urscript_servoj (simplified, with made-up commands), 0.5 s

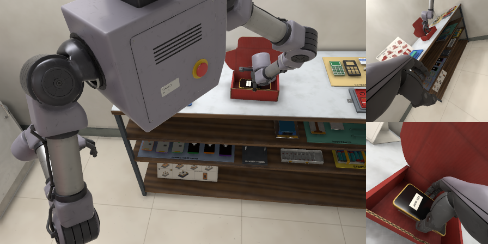R joints -43 47 77 -12 -24 100, 184 -652 53, 0 0 -100, 59 -80 0, 68, tips 14 5 124, 24 87 125, 5 87 125, -12 43 56, -28 40 51. L joints -22 20 129 59 -89 -66, 267 201 173, 1 -11 -99, -11 99 -11, 50, tips 15 -15 124, 23 -79 125, 5 -79 125, -11 -40 66, -27 -38 59. Torso joints 673. Base. Camera -496 321 987, 56 -42 -71, -67 -74 -9
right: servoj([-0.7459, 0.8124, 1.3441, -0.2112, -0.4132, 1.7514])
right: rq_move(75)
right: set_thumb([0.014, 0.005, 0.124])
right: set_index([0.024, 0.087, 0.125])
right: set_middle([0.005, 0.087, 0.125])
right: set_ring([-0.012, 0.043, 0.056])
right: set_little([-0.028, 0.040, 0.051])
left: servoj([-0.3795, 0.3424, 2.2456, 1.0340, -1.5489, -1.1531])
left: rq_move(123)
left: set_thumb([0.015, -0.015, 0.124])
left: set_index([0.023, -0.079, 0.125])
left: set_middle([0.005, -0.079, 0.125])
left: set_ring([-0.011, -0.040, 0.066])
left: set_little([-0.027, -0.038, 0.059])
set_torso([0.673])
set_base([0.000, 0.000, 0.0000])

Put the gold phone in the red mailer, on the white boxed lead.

right: servoj([-0.6679, 0.7465, 1.2593, -0.2201, -0.3761, 1.6766])
right: rq_move(64)
right: set_thumb([0.014, 0.002, 0.124])
right: set_index([0.024, 0.090, 0.125])
right: set_middle([0.005, 0.089, 0.125])
left: servoj([-0.3794, 0.3426, 2.2447, 1.0351, -1.5484, -1.1535])
left: rq_move(122)
left: set_thumb([0.015, -0.014, 0.124])
left: set_index([0.024, -0.080, 0.125])
left: set_ring([-0.012, -0.040, 0.066])
set_base([0.000, 0.000, 0.0001])
